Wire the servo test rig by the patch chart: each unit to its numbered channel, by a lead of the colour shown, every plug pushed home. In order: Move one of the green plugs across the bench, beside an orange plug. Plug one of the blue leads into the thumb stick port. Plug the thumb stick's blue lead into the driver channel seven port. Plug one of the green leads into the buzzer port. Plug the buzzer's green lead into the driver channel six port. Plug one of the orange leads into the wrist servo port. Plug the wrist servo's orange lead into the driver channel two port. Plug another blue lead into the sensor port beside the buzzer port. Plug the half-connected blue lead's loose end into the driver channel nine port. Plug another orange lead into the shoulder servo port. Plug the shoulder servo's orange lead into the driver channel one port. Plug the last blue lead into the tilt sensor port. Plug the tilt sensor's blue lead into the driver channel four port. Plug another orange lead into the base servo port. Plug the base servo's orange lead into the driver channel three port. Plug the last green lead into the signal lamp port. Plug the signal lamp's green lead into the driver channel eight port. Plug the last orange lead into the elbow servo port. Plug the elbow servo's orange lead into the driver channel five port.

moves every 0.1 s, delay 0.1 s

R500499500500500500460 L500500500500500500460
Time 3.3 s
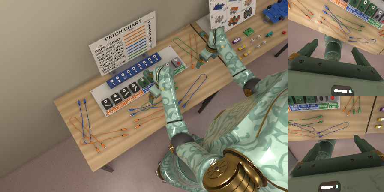C570 R585780409500600501573500568110e618727344 L519771356500600500573500569110e535721285

R502492502502499501460 L495494497501500500460
R504479506505498503460 L487486492503501501460
R505472509512489503460 L478476485508502502460
R505470510520477501461e522506485 L470468481513503503468
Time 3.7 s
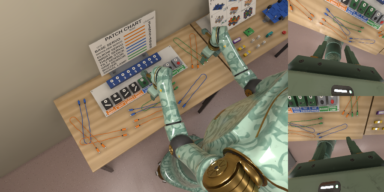C570 R587773412496599510568495573035e620728342 L514765353499600506574497567030e534723281

R505472509526469498500e528507481 L465463479516504505500
R504475509528466495500e532506479 L463461478518504507500
R503477509529466492500e534504480 L462460478519505508500
R504477509530468490500e537502482 L462460479519506509500
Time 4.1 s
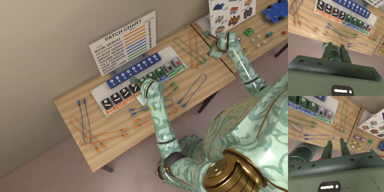C570 R589761416491589545527459587026e633730334 L499749344491594532579487560026e526726264

R504477508530469489500e541500485 L462460479518506510500
R503477508531470488500e545497490 L462459478518506512500
R503478508531470485500 L461457478516507514500
R504479507531471483500 L461457478514507514500
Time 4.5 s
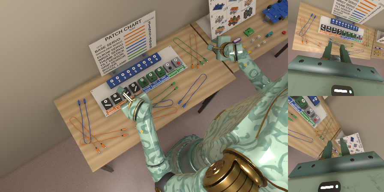C570 R590751420480565573480424562026e651729329 L482731335480581556586487549026e518723247

R504480508531472482500 L462460478513506514500
R504481508531473481500 L464463480511505514500e492492475
R504482507531473480500 L471469484509504512500
R503482506531474480500 L479476488507503509500
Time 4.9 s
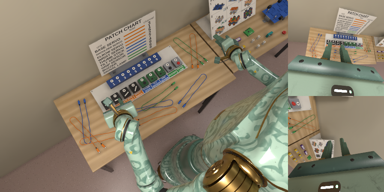C570 R592743423463537585441420509026e670724333 L468716326472566570592497540026e513720236

R503482505530474479500 L487485493504501506500
R503482505530475477500
R503483505529475476500
R502485505529476476500 L500500500
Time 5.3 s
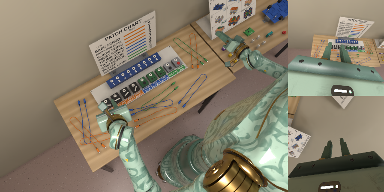C570 R592735424441517579425453454026e684715341 L464712325469562572592500539026e512719234

R502486504529477476500
R503486503529478475500
R502485504529478474500
R502486505529479474500
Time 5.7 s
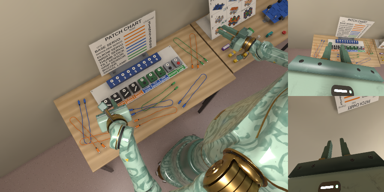C570 R593729426422514562439508421026e693705351 L464712324469562572592500539026e513719233

R503486506529479475500
R503486505529479475500
R502486504530479475500
R502486504531479476500
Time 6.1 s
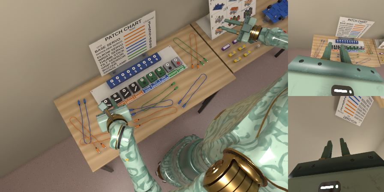C570 R594723428413523543478560423026e698695361 L464712325469562572592500539026e513719233

R502487504531480476500
R502488503531480476500
R502489503530479476500
R503488504530479475500
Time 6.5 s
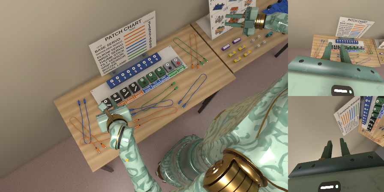C570 R595719429413538530524588460026e700686369 L464712325469562572592500539026e513719233

R502488504530480475500
R502488504530479475500
R502487504530478476500
R502487504530478476500
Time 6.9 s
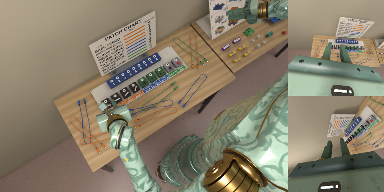C570 R596713431422557526561578513026e699674378 L464712325469562572592500539026e513719233

R502487504529478476500
R502487505529477476500
R503488504528478476500
R503489503526480476500
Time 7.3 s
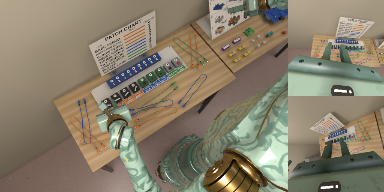C570 R597708433436571530570536562026e697665384 L464712325469562572592500539026e513719233

R502491503522484479500
R501493502517487484500
R501496501511492489500
hold
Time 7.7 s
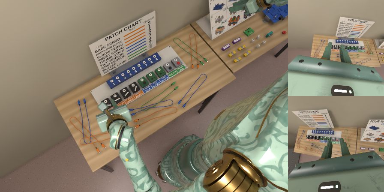C570 R598706434448576539561501580026e694659388 L464712325469562572592500539026e513719233

hold
hold
L500500500
R500503500e500504500 L500503500e496500495
R500507500e500510499 L500507500e492500490
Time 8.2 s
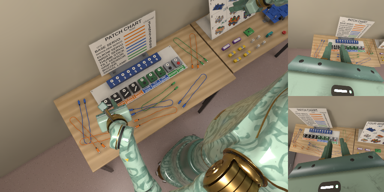C570 R598706434449577539561500580026e694659388 L464712325469562572592500539026e512719233

R500510499e500514499 L500511499e491503489
R500513499e500517499 L500513499e492506490
R500517500e500520499 L500516500e493509491
R500519500e500522500 L501520500e494511491
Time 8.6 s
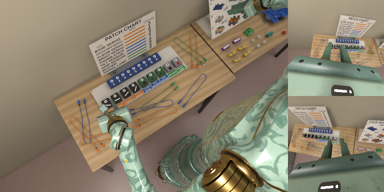C570 R598712434449577539561500579026e694666388 L464718325469562572592501539026e509721229

R500523500500499500500e500523500 L500523500e495514491
R500526500e500524500 L500525500e496515492
R500524500e500524500 L500524499e496515493
R500520500e500523500 L500520499e496515495
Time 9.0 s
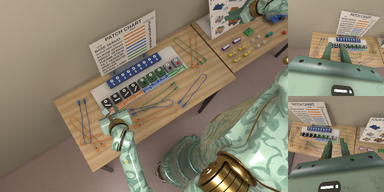C570 R598722434449577539560500580026e694676388 L464729325469562572592500539026e507727225

R500520499e500523500 L500520500e496516495
R500520499e500523500 L501521500e496516496
R500521500e500524500 L500521500e496516496
R500520500e500524500 L500519500e496516496
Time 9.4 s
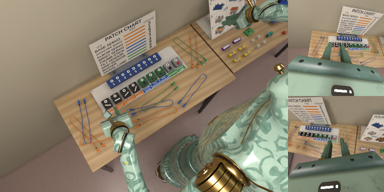C570 R598731434449577539560500580026e694687388 L464738325469562572592500539026e505734223

R500520500e500523500 L500519500e496516497
R500521500e500523500 L500521499e497517496
R500520500e500524500 L500521499e496517496
R500521499e500526499 L501522500e496517497
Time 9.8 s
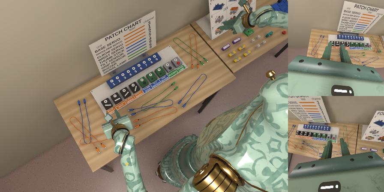C570 R598740434449577539560500580026e694697387 L464747324469562572592500539026e503741222

R500521499e500525499 L501521500e496517497
R500522500e500525500 L500521500e497517497
R500521500e500524500 L500521500e497517498
R500520500e500524500 L500520500e497517498
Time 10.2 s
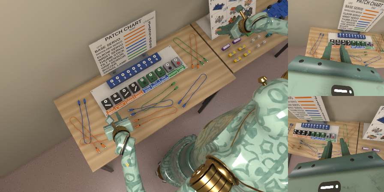C570 R598750434449577539560500580026e694707387 L464756325469562572592500539026e502749221

R500520499e500524500 L500519500e496516497
R500521500e500525500 L500521499e497517497
R500521500e499526499 L500522499e497518497
R500522500e499527499 L500523500e497518498
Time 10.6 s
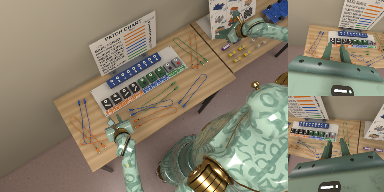C570 R598759434449577539560500580026e694718387 L464765325469562572592500539026e501756219

R500521500e499525499 L500521500e496517498
R500521500e499526499 L500521500e496517498
R500522499e499526499 L500522500e497517498
R500521500e499525499 L500521500e497516498
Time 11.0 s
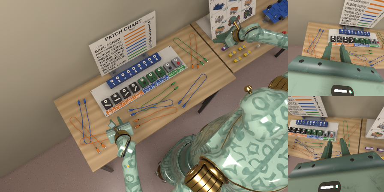C570 R598768434449577539560500580026e693729387 L464775325469562572592501539026e499764219

R501519500e499524500 L500519500e496515498
R500519500e499525500 L500519499e496516498
R500522500e499527500 L500522499e497517497
R500522500e499527499 L500522500e496517498
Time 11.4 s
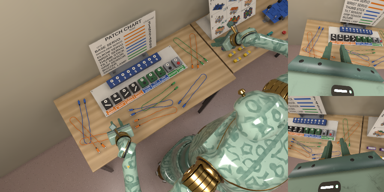C570 R598777434449577539560500580026e693740386 L464784325469562572592500539026e498771217

R500522499e499527499 L500521500500500499500e496516498
R500520499e499526500 L500520500e496516498
R500520500e499526500 L500521500e496515497
R500522500e499526499 L500521500e496515497
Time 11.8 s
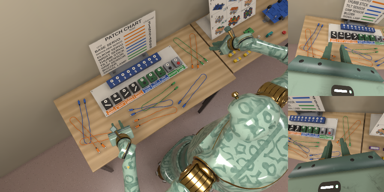C570 R598786434449577539560500580026e693752386 L464793325469562572592500539026e496778217

R500521500e499525499 L501520500e496515497
R500520500e499526499 L501521499e496514497
R500519499e498526499 L500520499e495513497
R500517499e499525500 L500517500e494512497
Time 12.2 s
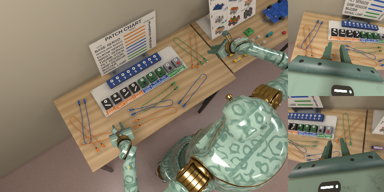C570 R598795434449577539560500580026e692763385 L464802325469562572592500539026e494784215

R500514500e499523500 L500514500e492510498
R500510500e499517500 L500510500e494505497
R500507500e499511500 L500506500e496500497
Le497498498
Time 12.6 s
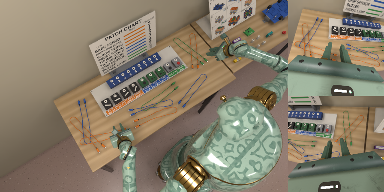C570 R597800434449577539560500580026e692770385 L464806325469562572592500539026e491786214

hold
hold
L502501501501502501500
L509501508503507506500
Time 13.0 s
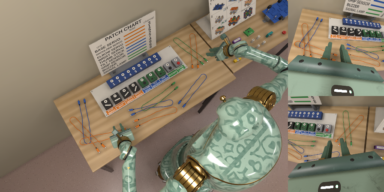C570 R598800434449577539560500580026e692771385 L465807325470561573592500538026e491786214

R501500499 L517501518506513511500
L528502529509518516500
L537503537512522520500
L540504540513522524500
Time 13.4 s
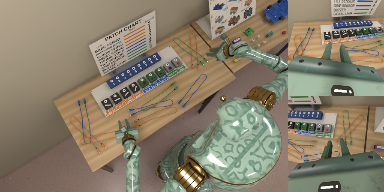C570 R598800434449577539560500580026e692771385 L476808336478546586597518516026e495794218

L539506540513521527500
L538507540513520530500
L538508539512519532500
L537509538510518534500
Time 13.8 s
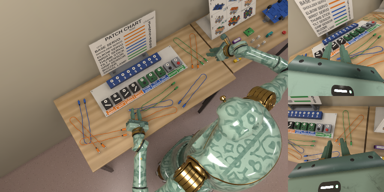C570 R598800434449577539560500580026e692771385 L492811353491522597582557495026e500805228

L536509537510517535500
L534510535509516535500
R500500500 L534511533509516536500
L534512532509517537500
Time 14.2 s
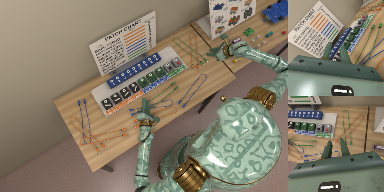C570 R598800434449577539560500580026e692771385 L507815369507507600541591491026e498809242

L534513530509518537500
L533513528509518538500
L532513526510518537500
L531514525510519537500
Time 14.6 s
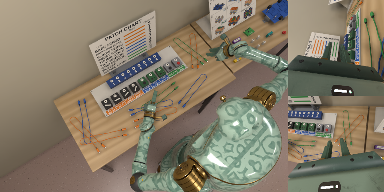C570 R598800434449577539560500580026e692771385 L521820381530502595486599502026e493807258

L530515524510520537500
L528515524510521537500
L526515524509522537500
L524516523509521537500
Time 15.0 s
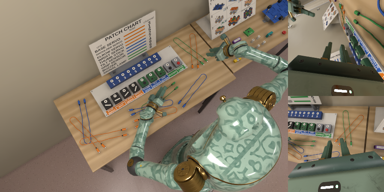C570 R598800434449577539560500580026e692771385 L534826391554511583441576528026e490800278

L524517522509522537500
L523519521508522537500
L521520520507522536500
L518520517506522534500
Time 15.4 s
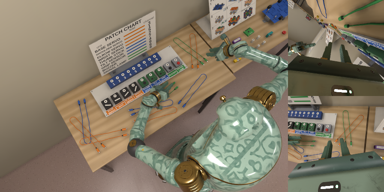C570 R598800434449577539560500580026e692771385 L544835401567534566426533558026e492790299

L514518513505520531500
L509515508504516525500e514476531
L505512504502512519500e511482522
L501506502501507510500e506490512
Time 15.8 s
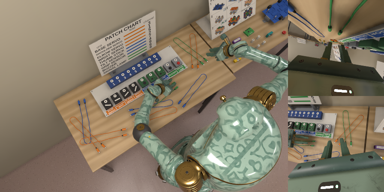C570 R598800434449577539560500580026e692771385 L548841405565556552436502577026e499780312

L500502500500502503500e502497504
hold
hold
hold
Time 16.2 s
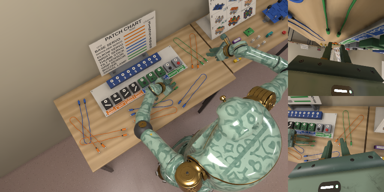C570 R598800434449577539560500580026e692771385 L548842405564557551438500578026e499780313

hold
hold
L502507503500499500500
L503514505500498500500
L504519505500498500500
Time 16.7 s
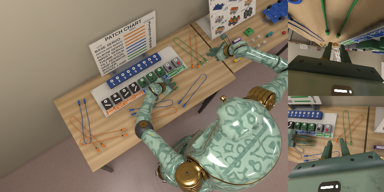C570 R598800434449577539560500580026e692771385 L549845406563557552437500577026e502782314

L503519503
L503516502
L502511501
hold
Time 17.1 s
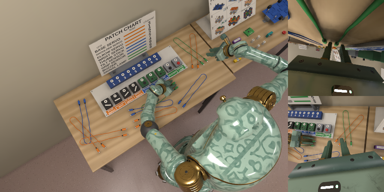C570 R598800434449577539560500580026e692771385 L550852407563557552436500577026e508787315

L500501500
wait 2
L500501500500499501474
L500500501
L500500501500500500500
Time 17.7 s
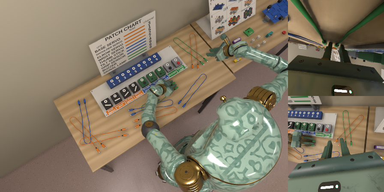C570 R598800434449577539560500580026e692771385 L550852407562557553436500576011e508787315

hold
hold
hold
L500484499
